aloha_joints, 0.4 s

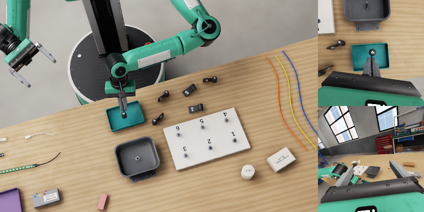R joints 23 18 5 137 -126 71 0, 550 -186 329, 77 63 -7, 62 -77 -10, 110. L joints 67 28 -76 106 -129 89 68, 607 67 70, 37 -3 -93, -9 -100 0, 3. Torso joints 645. Camera 1344 182 1599, -43 1 -90, 14 99 -5
[1.178, 0.493, -1.330, 1.848, -2.252, 1.559, 1.179, 0.03, 0.395, 0.314, 0.082, 2.385, -2.199, 1.244, -0.005, 1.00, 0.645]

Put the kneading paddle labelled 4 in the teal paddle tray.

[1.164, 0.494, -1.338, 1.849, -2.265, 1.550, 1.184, 0.00, 0.395, 0.314, 0.082, 2.385, -2.199, 1.244, -0.005, 1.00, 0.645]
